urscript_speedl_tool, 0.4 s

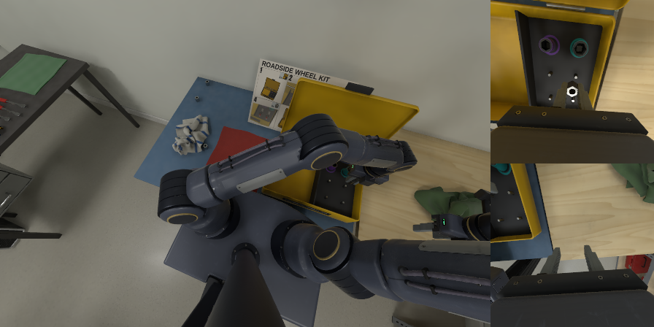R 557 574 17, 0 100 0, 94 0 -34, 46. L 424 668 211, 0 100 0, 94 0 -33, 18. Base. Head 21 67. Camera 786, 0 92 39, 100 0 0

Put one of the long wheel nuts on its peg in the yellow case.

speedl(in_tool([0.000, 0.000, 0.000, 0.00, 0.00, 0.00]), a=5) # right
rq_move(148) # right
speedl(in_tool([-0.002, 0.021, -0.001, 0.00, 0.00, 0.01]), a=5) # left
rq_move(254) # left
set_base([0.000, 0.000, 0.000])
set_head([0.00, 0.00])
